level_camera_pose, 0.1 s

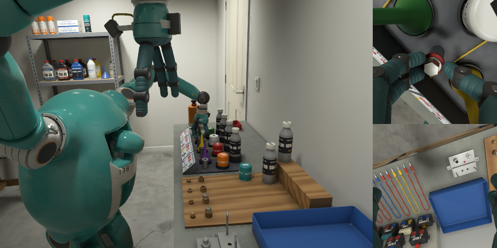R -53 79 431, 0 100 0, 22 0 98, 126, tips 0 -75 146, 12 74 147, -12 74 147. L 57 495 1367, -10 99 10, 76 14 -64, 20, tips 0 18 145, 12 -19 147, -12 -20 147. Base. Camera 572, -1 29 96, 100 4 0
R487520358500600500522500598126t500500500i500500500m500500500 L514624592490599510576514436020t500500500i500500500m500500500 B500500500

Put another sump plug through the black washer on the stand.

L514624592490599510576514436024t500503501i500498500m500499500
